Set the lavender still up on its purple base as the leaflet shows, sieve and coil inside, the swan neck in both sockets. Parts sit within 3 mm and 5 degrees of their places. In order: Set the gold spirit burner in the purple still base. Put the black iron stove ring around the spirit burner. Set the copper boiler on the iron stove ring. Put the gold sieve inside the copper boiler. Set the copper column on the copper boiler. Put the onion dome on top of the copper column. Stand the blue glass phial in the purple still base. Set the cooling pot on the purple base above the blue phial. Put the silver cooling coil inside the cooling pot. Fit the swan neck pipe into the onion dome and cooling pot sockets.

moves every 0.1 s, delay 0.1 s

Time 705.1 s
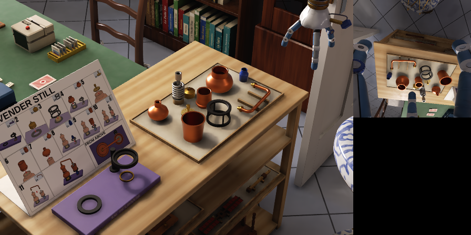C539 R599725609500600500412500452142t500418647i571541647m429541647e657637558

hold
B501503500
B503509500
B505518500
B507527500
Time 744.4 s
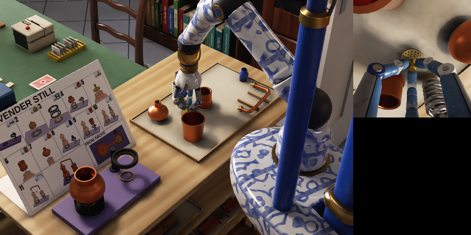C539 R509793630500600500424500565014t500485646i513507646m487507646e534671580

Rt500501499i498499499m502499499
Rt500505497i493496496m507496496
R500498500t500511495i486492492m514492492
R500489500t500512495i485491491m515491491
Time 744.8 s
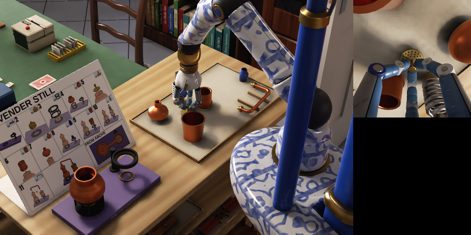C539 R509793630500600500424500565009t500487645i511506646m489506645e534671580

R499478498t500511495
R494467491t500511494i485491491
R488460482m515492491
R482461473t500512493i484491490m516491490
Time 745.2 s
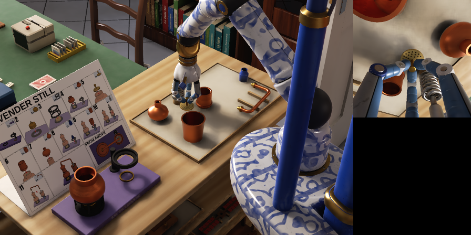C539 R507783627500600500424500565007t500488645i510506645m490505645e536666576

R478467467
R474473462
R473478459
R472481458e496491471
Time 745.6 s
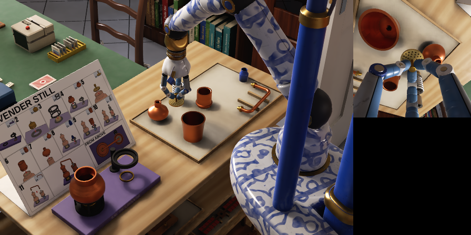C539 R498769613500600500424500565007t500489645i510506645m490506645e538657564

R472484457
R471487456
R471489456
R470490456
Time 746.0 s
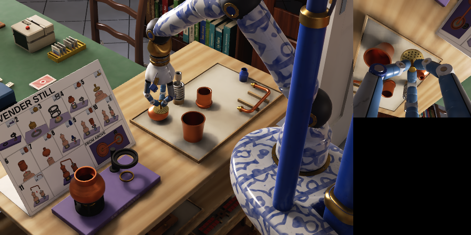C539 R486763594500600500424500565007t500489645i510506645m490506645e537654552

R470491456
R471492456
R470492456
R470492455
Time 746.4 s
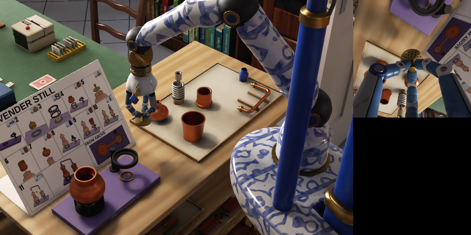C539 R473759575500600500424500565007t500489645i510506645m490506645e535654543

R471493455
R471493456
R471493456
R470494456
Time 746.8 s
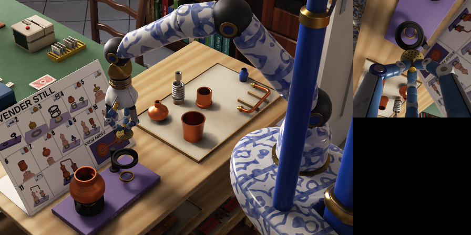C539 R460756556500600500424500565007t500489645i510506645m490506645e530657536

R470494455i484490489e485515480
R471495455e484517480
R471496456e484519482
R471498458
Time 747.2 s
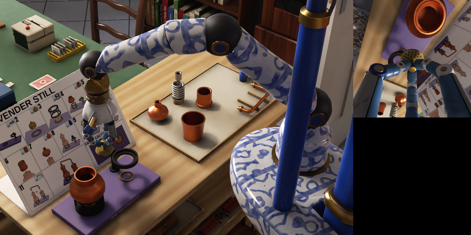C539 R449754539501600500424500565007t500489645i510506645m490505645e524663528

R474501460
R481506471
R489510483
R496508494
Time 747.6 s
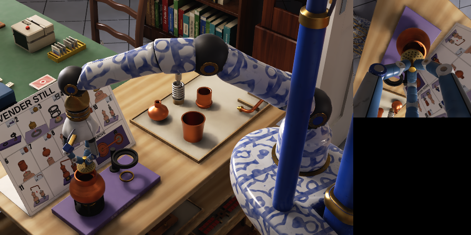C539 R438755522501600501424500565007t500489645i510506645m490505645e517673521

R499503498
hold
hold
R500500501500499500500
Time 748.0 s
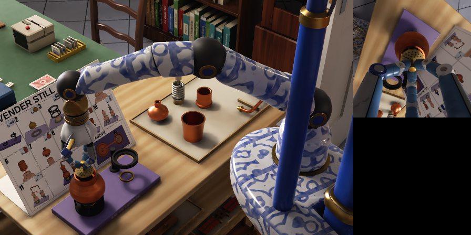C539 R437757521500600500424500565007t500489645i510506645m490505645e516674521

R501501500
R501503500
R500504500
R500505500
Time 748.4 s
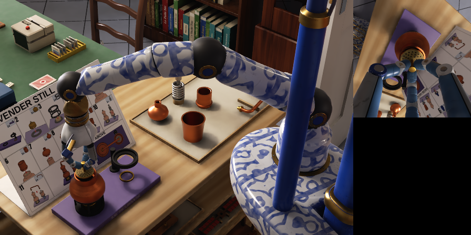C539 R437757521500600500424500564007t500489645i510506645m490505645e516674521

R500505500
R500504500
R500504500
R500505500
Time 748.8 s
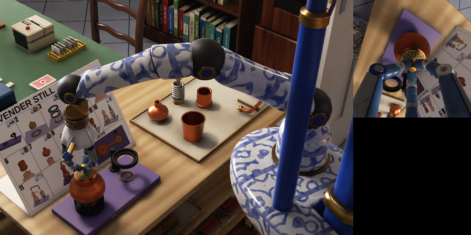C539 R437760521500600500424500564007t500489645i510506645m490505645e515675521

R500506500
R500505500
R501505500
R501505500
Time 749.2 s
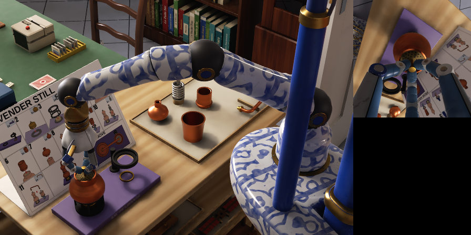C539 R437762521500600500424500564007t500489645i510506645m490505645e515676521

R500503500
Ri485489490m516492490
hold
hold
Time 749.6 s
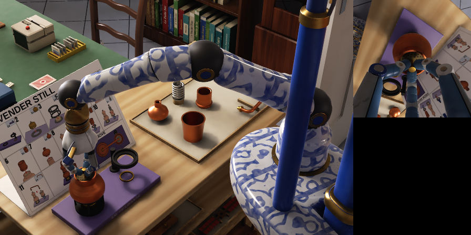C539 R437763521500600500424500564007t500488645i510506645m490505645e515676520

R500500500t500506497i492495495m508496495
Rt500501500i499500500m500499500
Rt500499500i501501500m499500500
Rt500498500i501501500m499501500
